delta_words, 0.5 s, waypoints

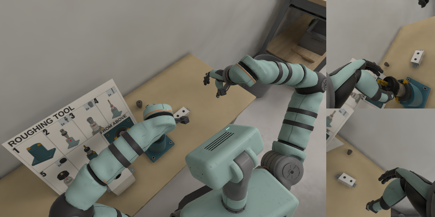R 176 569 467, -1 100 0, -45 -1 89, 60, tips 13 3 105, 20 76 106, 6 76 105. L -46 592 335, 0 100 0, 38 0 -93, 53, tips 13 -7 104, 20 -72 105, 6 -73 105. Camera 816, -2 83 55, 100 3 0

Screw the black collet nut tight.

R left 1 tipaway 0 open 1t500499500i500500500m500500500 L left 1 down 29 near 1 ccw 4 close 22t500495500i500508500m500508500
